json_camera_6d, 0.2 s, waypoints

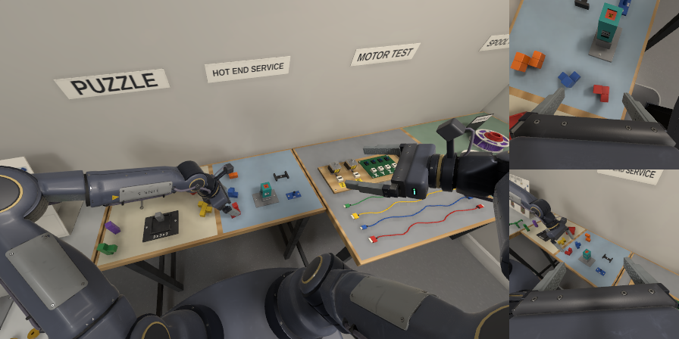R 251 -7 437, -64 -8 76, 59 -68 43, 110. L -94 115 689, 36 43 83, 48 68 -56, 110. Base. Camera 671, 0 -65 -76
{"right": {"position": [0.251, -0.007, 0.437], "rotation": [-0.484, -0.728, -0.486, 0.593, -0.681, 0.430], "gripper": 0.110}, "left": {"position": [-0.094, 0.115, 0.689], "rotation": [0.800, -0.599, -0.034, 0.483, 0.676, -0.556], "gripper": 0.110}, "base": [0.000, 0.000, 0.000]}

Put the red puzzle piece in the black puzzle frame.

{"right": {"position": [0.251, -0.007, 0.437], "rotation": [-0.483, -0.728, -0.487, 0.593, -0.681, 0.429], "gripper": 0.110}, "left": {"position": [-0.091, 0.121, 0.686], "rotation": [0.807, -0.589, -0.027, 0.468, 0.667, -0.580], "gripper": 0.110}, "base": [0.000, 0.000, 0.000]}
